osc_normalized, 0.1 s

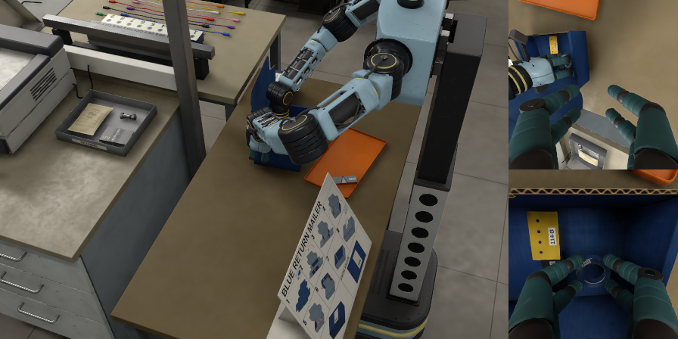R 406 17 40, -1 7 -100, -5 100 7, 23, tips 19 -19 130, 19 20 130, -19 21 130, -19 -21 130. L 404 192 196, 14 -42 -90, 2 91 -42, 35, tips 19 26 131, 19 -26 131, -19 -26 131, -19 26 131. Base. Camera -50 1432 1491, 25 -64 -72, -94 -33 -4

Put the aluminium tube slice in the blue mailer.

[-0.001, 0.002, -0.025, 0.000, 0.000, 0.000, 0.86, 0.000, 0.000, 0.000, 0.000, 0.000, 0.000, 0.000, 0.000, 0.000, 0.000, 0.000, 0.000, 0.000, 0.000, 0.000, 0.000, 0.000, 0.000, 0.37, 0.000, 0.000, 0.000, 0.000, 0.000, 0.000, 0.000, 0.000, 0.000, 0.000, 0.000, 0.000, 0.000, 0.000, 0.000]
